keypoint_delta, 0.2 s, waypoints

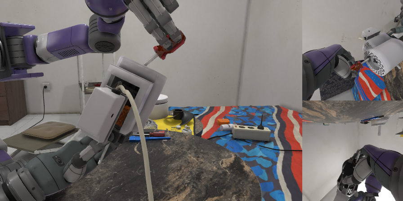R -60 135 342, 72 -70 2, 22 26 94, 75, tips 23 4 124, 21 95 125, 4 94 125, -13 93 122. L 27 -20 357, 64 76 14, -5 -14 99, 19, tips 16 -30 124, 23 -64 125, 6 -64 125, -10 -43 55. Camera 375, 0 23 97, 100 -2 0

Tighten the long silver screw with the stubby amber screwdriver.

R500498500504503515497495487t498559481i499463497m500481497r501492501 L508499491487506506489504537t502485495i499510497m500505498r500500500
